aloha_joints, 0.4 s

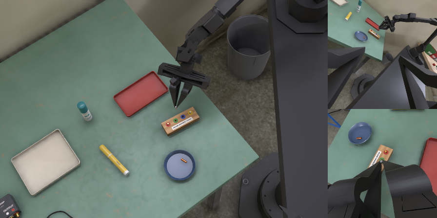R joints 34 29 93 47 32 108, 482 -97 78, 22 61 -76, 94 -34 1, 4. L joints 17 -45 153 76 44 111, 255 268 242, 41 -83 -39, -75 -55 38, 66. Camera 424 454 1250, 8 -41 -91, -100 -4 -7
[0.292, -0.779, 2.669, 1.322, 0.768, 1.937, 1.00, 0.585, 0.506, 1.630, 0.813, 0.556, 1.891, 0.06]

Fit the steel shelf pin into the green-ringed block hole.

[0.292, -0.779, 2.669, 1.322, 0.768, 1.937, 1.00, 0.619, 0.592, 1.575, 0.791, 0.520, 1.937, 0.00]
